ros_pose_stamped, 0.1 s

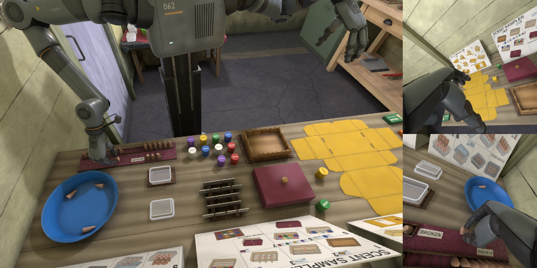R 287 -408 876, -11 19 -97, 85 -49 -19, 1, tips 16 33 124, 24 58 125, 6 43 70, -13 40 63. L 371 420 1226, 1 0 -100, -98 -17 -1, 96, tips 17 13 122, 29 -106 123, 6 -107 125, -18 -107 121. Base. Camera 796 -207 1551, -59 21 -78, 35 94 -1
right_pose: {position: {x: 0.2871, y: -0.4080, z: 0.8763}, orientation: {x: -0.864, y: -0.490, z: 0.000, w: 0.112}}
right_gripper: {position: 0.0007}
right_thumb: {thumb_x: 0.0162, thumb_y: 0.0333, thumb_z: 0.1239}
right_index: {index_x: 0.0244, index_y: 0.0577, index_z: 0.1252}
right_middle: {middle_x: 0.0056, middle_y: 0.0434, middle_z: 0.0699}
right_ring: {ring_x: -0.0132, ring_y: 0.0405, ring_z: 0.0627}
left_pose: {position: {x: 0.3711, y: 0.4198, z: 1.2261}, orientation: {x: -0.766, y: 0.643, z: -0.002, w: 0.004}}
left_gripper: {position: 0.0960}
left_thumb: {thumb_x: 0.0169, thumb_y: 0.0126, thumb_z: 0.1220}
left_index: {index_x: 0.0291, index_y: -0.1060, index_z: 0.1235}
left_middle: {middle_x: 0.0056, middle_y: -0.1069, middle_z: 0.1246}
left_ring: {ring_x: -0.0180, ring_y: -0.1070, ring_z: 0.1210}
base: {forward: 0.0000, left: 0.0000, turn_left: 0.000}

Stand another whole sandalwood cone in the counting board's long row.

right_pose: {position: {x: 0.2790, y: -0.4006, z: 0.9040}, orientation: {x: -0.842, y: -0.535, z: 0.067, w: 0.021}}
right_gripper: {position: 0.0001}
right_thumb: {thumb_x: 0.0173, thumb_y: 0.0387, thumb_z: 0.1220}
right_index: {index_x: 0.0245, index_y: 0.0522, index_z: 0.1235}
right_middle: {middle_x: 0.0056, middle_y: 0.0434, middle_z: 0.0697}
right_ring: {ring_x: -0.0131, ring_y: 0.0405, ring_z: 0.0631}
left_pose: {position: {x: 0.3711, y: 0.4203, z: 1.2260}, orientation: {x: -0.766, y: 0.643, z: -0.003, w: 0.004}}
base: {forward: 0.0000, left: -0.0001, turn_left: 0.000}
